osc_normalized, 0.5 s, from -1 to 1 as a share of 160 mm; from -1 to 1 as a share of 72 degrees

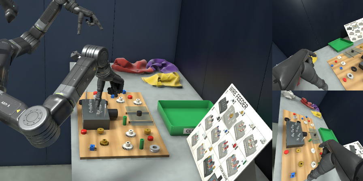R 501 -185 204, 0 0 -100, 68 73 0, 72, tips 15 -12 123, 15 106 124, 6 44 75, -10 40 67, -22 39 60. L 474 441 316, 22 -36 -91, -96 6 -26, 72, tips 15 12 123, 15 -105 124, 6 -44 74, -10 -40 66, -21 -39 59. Base. Camera 340 -1445 762, 19 91 -38, 98 -18 8

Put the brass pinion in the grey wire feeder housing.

[0.000, 0.000, 0.000, 0.000, 0.000, 0.000, -0.50, 0.000, 0.000, 0.000, 0.000, 0.000, 0.000, 0.000, 0.000, 0.000, 0.000, 0.000, 0.000, 0.000, 0.000, 0.000, 0.766, -0.378, -0.376, 0.032, 0.036, -0.119, -0.50, 0.000, 0.000, 0.000, 0.000, 0.000, 0.000, 0.000, 0.000, 0.000, 0.000, 0.000, 0.000, 0.000, 0.000, 0.000, 0.000, 0.000, 0.000]
